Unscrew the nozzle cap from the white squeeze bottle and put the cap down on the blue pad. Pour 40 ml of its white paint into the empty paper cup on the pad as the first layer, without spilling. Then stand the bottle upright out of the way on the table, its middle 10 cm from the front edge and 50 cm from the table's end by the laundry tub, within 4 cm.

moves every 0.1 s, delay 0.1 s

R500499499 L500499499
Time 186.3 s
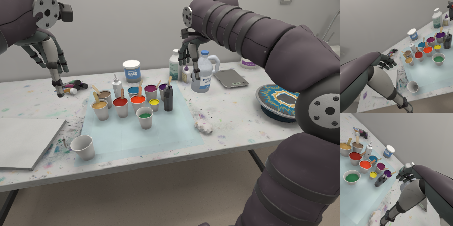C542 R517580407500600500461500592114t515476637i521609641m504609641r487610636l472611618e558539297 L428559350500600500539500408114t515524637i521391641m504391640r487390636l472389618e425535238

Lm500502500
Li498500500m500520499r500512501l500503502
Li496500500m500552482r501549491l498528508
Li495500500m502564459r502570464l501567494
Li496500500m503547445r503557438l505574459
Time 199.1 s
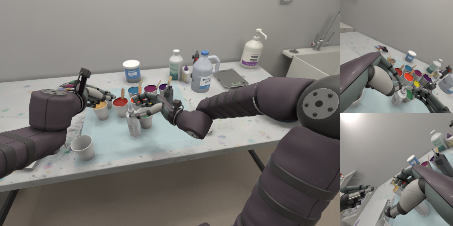C542 R466604377401514498497494600071t515499640i521585641m504585640r488586636l473589621e560540300 L447591375552560560576500434000t516466639i516454640m507465574r491467565l478467558e421536235

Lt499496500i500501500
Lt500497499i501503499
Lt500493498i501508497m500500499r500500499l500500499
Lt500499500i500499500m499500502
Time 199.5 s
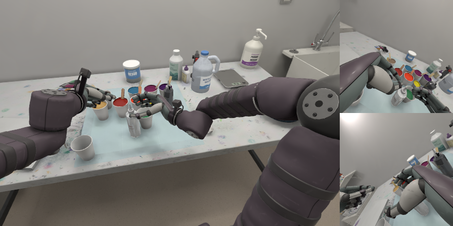C542 R466604377401514498497494600071t515499640i521585641m504585640r488586636l473589621e560540300 L447591375552560560576500434000t516465640i515453641m507465580r491468570l478468562e421536235

Lt500514503i499478504m499498519
Lt498537504i504453504m497470550
Lt500554498i507450501m499445555r500500501l500500501
Lt500542494m500441534
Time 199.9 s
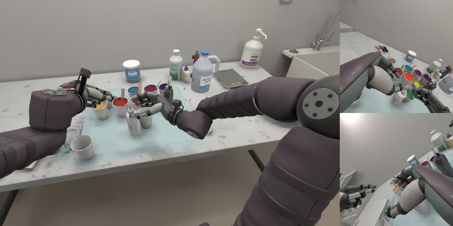C542 R466604377401514498497494600071t515499640i521585641m504585640r488586636l473589621e560540300 L447591375552560560576500434042t514491644i517418645m504450620r491468569l478468561e421536235

Lt501523494i505484497m502457510
Li503490497m502478501
Lt500503499m501489500
R501499499 Lt500496502i501501499m500505500
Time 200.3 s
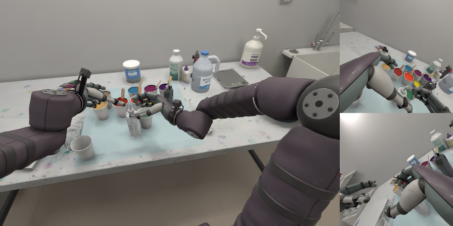C542 R466604377401514498497494600071t515499640i521585641m504585640r488586636l473589621e560540300 L447591375552560560576500434114t515524638i524392641m506394641r491468570l478468562e421536235

R508499500 L502500501498501503500t500490502i500511499m500511499
R517499502 L503501504495501506500t500490502i500511500m500511500
R527499504 L506503508491502510500t500487501i500512500m500512500
R534499505 L508506510488502512500t500488500i500513500m500512500
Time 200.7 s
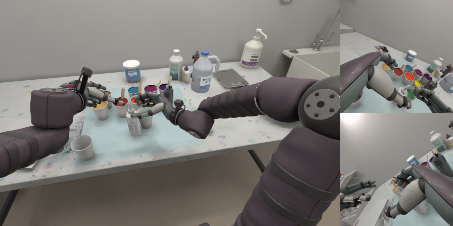C542 R469604378401514498497494600071t515499640i521585641m504585640r488586636l473589621e562540298 L447591376550564558575501434096t515514640i524402641m506404641r491468570l478468562e423535237

R538500506 L511508511486502514500t500490500i500512500m500512500
R541500507 L512509511485503515500t500492499i500512500m500512500
R537499506 L512509511485503516500t500488500i500512500m500512500
R531499504 L511508512485503516500t500488500i500512500m500512500
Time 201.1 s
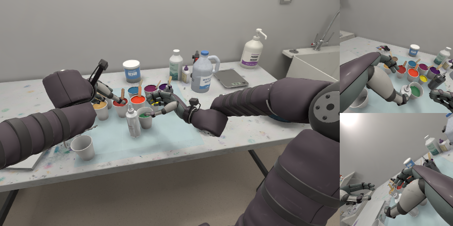C542 R480604380401514498497494600071t515499640i521585641m504585640r488586636l473589621e563540296 L449594380542578547573502432069t515502640i524416641m506418641r491468570l478468562e429535244

R520499502 L511508513485503515500t500491500i500506500m500505500
L511508513485503515500t500494500i500505500m500504500
L511509513485503515500t499500500i500501500m500501500
L511509513485503516500t500501500i499504500m500505499r500500499l500500499
